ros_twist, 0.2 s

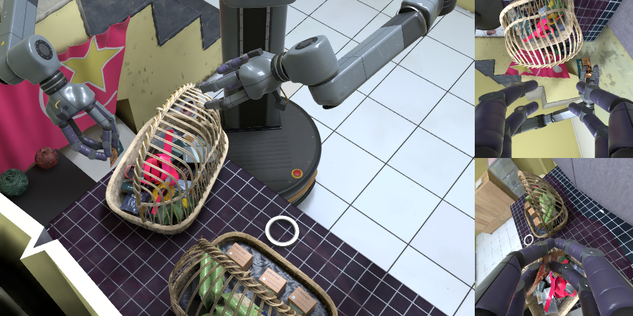R 623 -425 1129, 44 47 -77, 29 -88 -38, 0, tips 22 -5 177, 22 8 178, -22 0 172, -22 -18 180. L 560 -145 1258, -34 -72 -61, 79 -57 23, 68, tips 22 49 176, 22 -38 176, -22 -38 176, -22 38 176. Camera 1405 -149 2202, -56 3 -83, 7 100 -1

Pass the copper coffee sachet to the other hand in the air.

right_twist: {linear: {x: -0.008, y: 0.066, z: 0.179}, angular: {x: 0.42, y: -0.05, z: 0.79}}
right_gripper: {position: 0.000}
right_thumb: {thumb_x: 0.000, thumb_y: 0.000, thumb_z: 0.000}
right_index: {index_x: 0.000, index_y: 0.000, index_z: 0.000}
right_middle: {middle_x: 0.000, middle_y: 0.000, middle_z: 0.000}
right_ring: {ring_x: 0.000, ring_y: 0.000, ring_z: 0.000}
left_twist: {linear: {x: 0.025, y: -0.096, z: -0.038}, angular: {x: -0.51, y: 0.92, z: 0.40}}
left_gripper: {position: 0.052}
left_thumb: {thumb_x: 0.000, thumb_y: -0.039, thumb_z: 0.000}
left_index: {index_x: 0.000, index_y: 0.000, index_z: 0.000}
left_middle: {middle_x: 0.000, middle_y: 0.000, middle_z: 0.000}
left_ring: {ring_x: 0.000, ring_y: -0.015, ring_z: 0.000}
